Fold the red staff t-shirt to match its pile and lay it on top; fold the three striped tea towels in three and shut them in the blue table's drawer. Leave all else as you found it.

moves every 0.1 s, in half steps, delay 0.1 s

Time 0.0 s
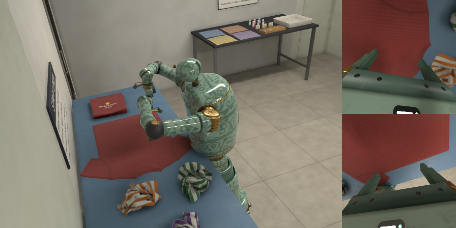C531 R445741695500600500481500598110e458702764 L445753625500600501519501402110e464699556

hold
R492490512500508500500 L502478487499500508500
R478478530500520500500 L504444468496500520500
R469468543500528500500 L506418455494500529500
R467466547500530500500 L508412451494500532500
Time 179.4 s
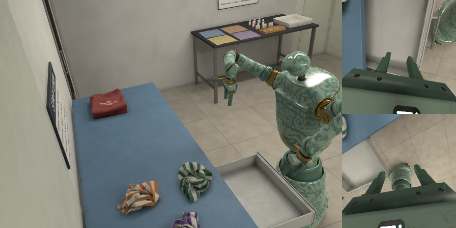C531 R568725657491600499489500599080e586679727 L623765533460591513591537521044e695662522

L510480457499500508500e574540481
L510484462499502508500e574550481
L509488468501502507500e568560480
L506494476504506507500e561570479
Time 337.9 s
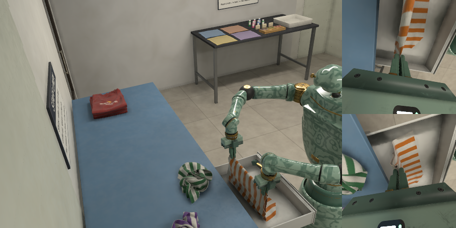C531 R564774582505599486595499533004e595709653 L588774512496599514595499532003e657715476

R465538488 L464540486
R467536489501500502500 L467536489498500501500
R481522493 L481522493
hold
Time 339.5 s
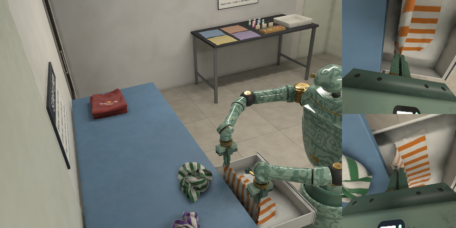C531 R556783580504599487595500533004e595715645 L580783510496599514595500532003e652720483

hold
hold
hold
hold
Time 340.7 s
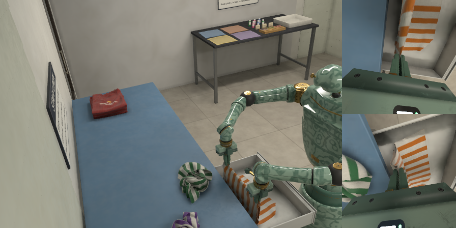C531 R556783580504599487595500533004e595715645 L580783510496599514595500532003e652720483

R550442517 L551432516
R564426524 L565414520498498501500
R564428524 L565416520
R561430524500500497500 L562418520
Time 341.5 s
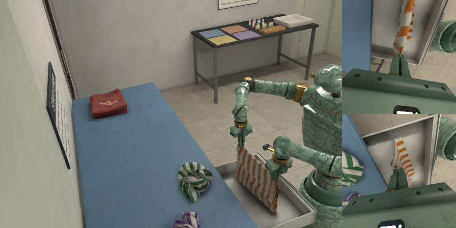C531 R580755588504599486595501533004e598699664 L604751518495599513594501533003e666703469

R561426521 L562418520
R561428521 L561420521
R561432521 L560424520
R548458519500502497500 L549454516499500498500
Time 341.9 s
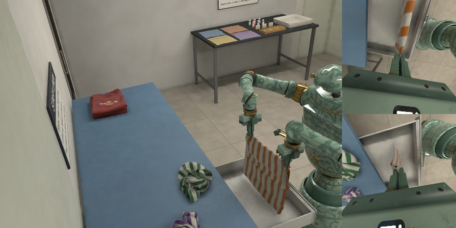C531 R591742592504599487595501533004e601694669 L615736522495599513595500533003e670697467

R536486514e507490517 L537484512
R528504510502500499500e509496513 L529502509e508508493
R528506510 L529504509e506514492
R530506511 L529504509e506508495
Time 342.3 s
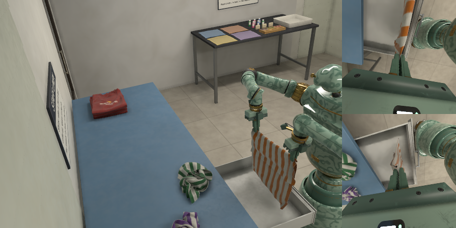C531 R599739594504599487595500532004e603691672 L623733524495599513594500533003e673695466

R528504510 L529504509
R528504510 L529504509
R528506510 L526506509
R517504507 L515502505
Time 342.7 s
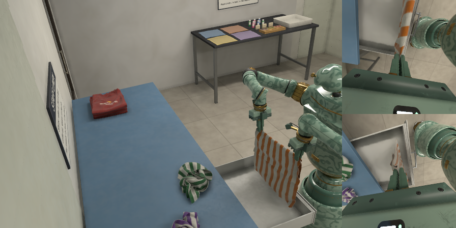C531 R605741596504599487595500532004e604692675 L629735526495599513594500533003e675697464

L507500502
hold
L502498499
hold
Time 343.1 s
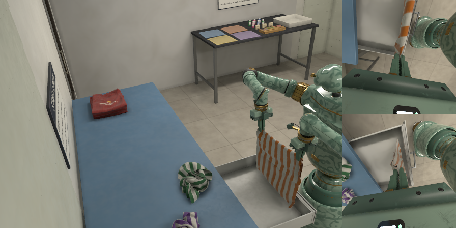C531 R606741597505599487595500532004e604692675 L630735527496599513595500533003e675697464

R501498502
hold
hold
hold
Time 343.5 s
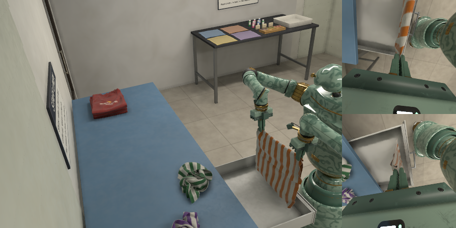C531 R606741597505599487595500532004e604692675 L630735527496599513594500533003e675697464

hold
hold
hold
hold
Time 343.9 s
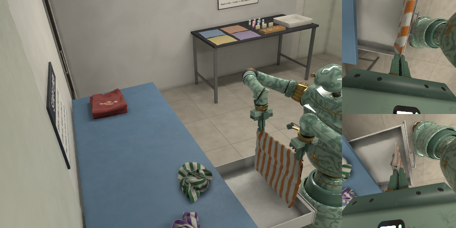C531 R606741597505599487595500532004e604692675 L630735527496599513594500533003e675697464

hold
hold
hold
hold
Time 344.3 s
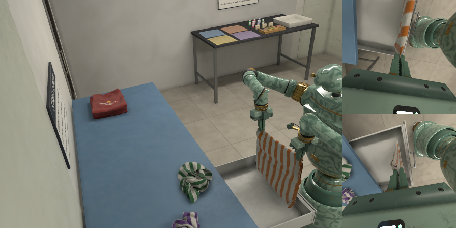C531 R606741597505599487595500532004e604692675 L630735527496599513594500533003e675697464

hold
hold
hold
hold
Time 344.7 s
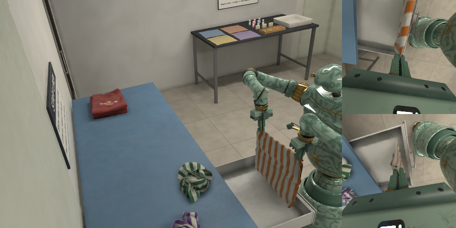C531 R606741597505599487595500532004e604692675 L630735527496599513594500533003e675697464

hold
hold
hold
hold
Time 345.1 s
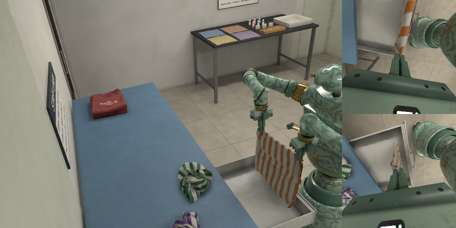C531 R606741597505599487595500532004e604692675 L630735527496599513594500533003e675697464

hold
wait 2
R500502500 L500500500
R497512500 L499510498
R494522500 L495520497
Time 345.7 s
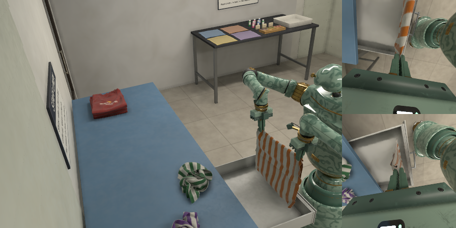C531 R606741596505599487595500532004e604692675 L630735527496599513594500533003e675697464

R493528498 L493526498
R490530498 L492526497
R483524496 L485520495
R475516493 L476516491501500502500
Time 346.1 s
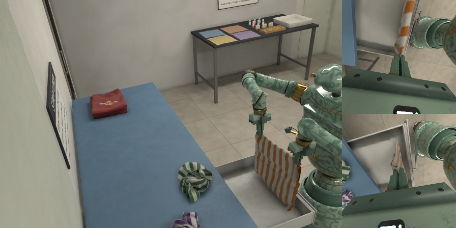C531 R604747596505599487595500532004e603695675 L628740526496599513594500533003e675699464

R471512491 L472514490
R472512490 L472512490
R474512491 L472512490
R471516491 L472514490
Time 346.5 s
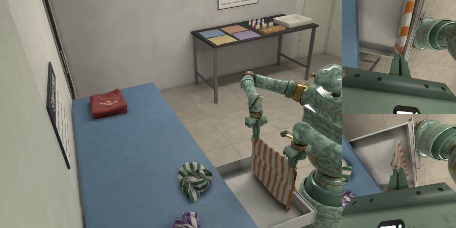C531 R598750594505599487595500532004e602696673 L622743524495599513594500533003e673701464

R465526491 L467524489
R460534487 L461534486
R458540486 L458540486
R457542487 L457540484
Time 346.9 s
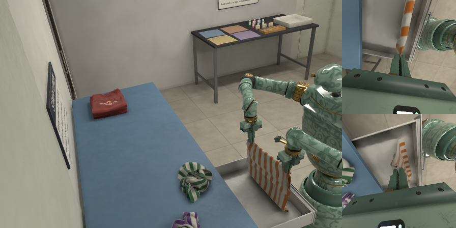C531 R590756591505599487595499532004e600699670 L614749521495599513594500533003e670703466

R457542487 L459540483
R456540486 L457540484
R457542484 L458542486
R457542487 L458542486
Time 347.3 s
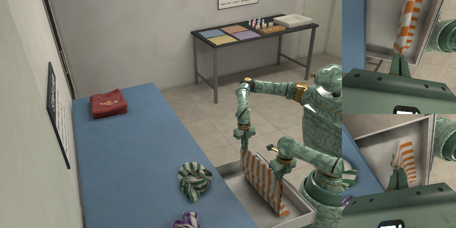C531 R581765588505599487595499532004e598703665 L605758518495599513594500533003e667707468

R457542487 L457542484
R457544487 L457542484
R456544486 L457544484
R458544486 L457546484
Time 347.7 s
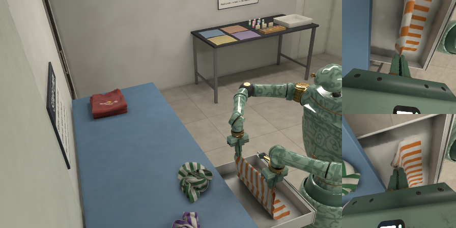C531 R572774585505599487595499532004e596708659 L596767515496599513594500533003e662712472

R458544486 L457546484
R457544487 L458544486
R456546486 L458544486
R460542487 L461540486
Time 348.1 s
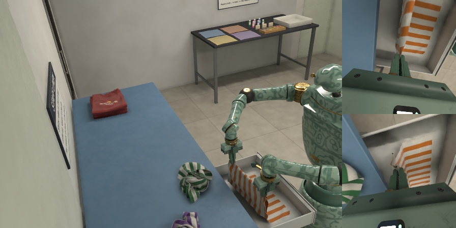C531 R562785581506599487595499532004e595715649 L586778512496599513594500533003e656718479

R475526493 L475526490
R490508498
hold
hold
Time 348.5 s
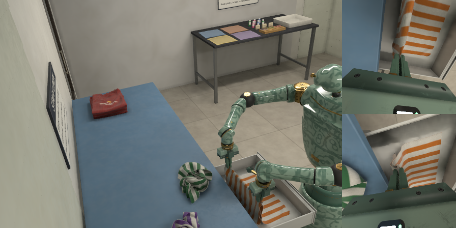C531 R559789580505599486595500532004e595718646 L583782511495599513594500533003e654720481

hold
hold
hold
hold
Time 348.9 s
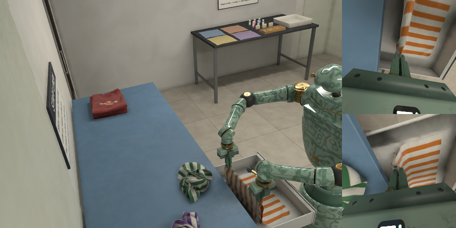C531 R559788580505599486595500532004e595717646 L583782511495599513594500533003e654720481

hold
R501500502501498502500
hold
hold
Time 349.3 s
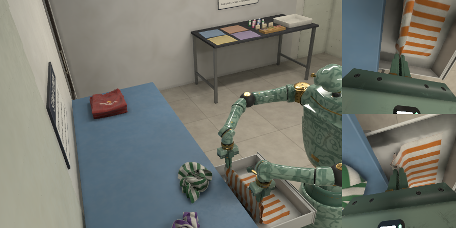C531 R559789580505599487594500533004e595717646 L583782511495599513594500533003e654720481

hold
hold
hold
hold
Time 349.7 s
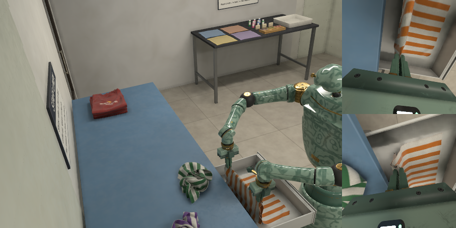C531 R559789580505599487594500533004e595717646 L583782511495599513594500533003e654720481

hold
hold
hold
hold
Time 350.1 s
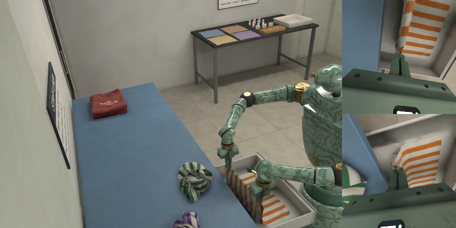C531 R559789580505599487594500533004e595717646 L583782511495599513594500533003e654720481

hold
hold
R517502507500500503500 L521504506498502501500
R535508512501500504500 L542510514497502503500
